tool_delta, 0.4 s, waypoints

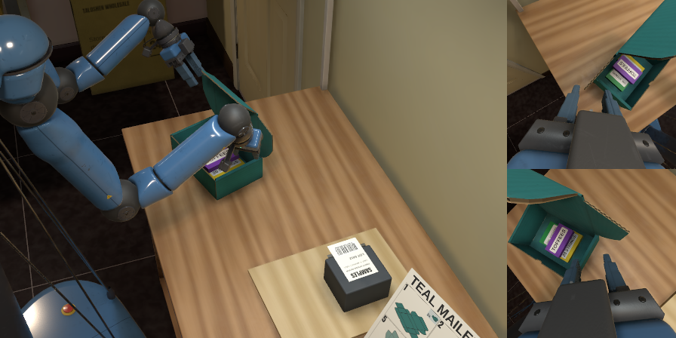R -39 1170 1303, 10 87 49, 97 3 -26, 44. L -186 1142 1596, 51 84 -20, -37 0 -93, 44. Base. Camera 1331, -1 69 73, 100 2 0

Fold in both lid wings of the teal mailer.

R531554484515506468500 L500500500500500500500 B500500500
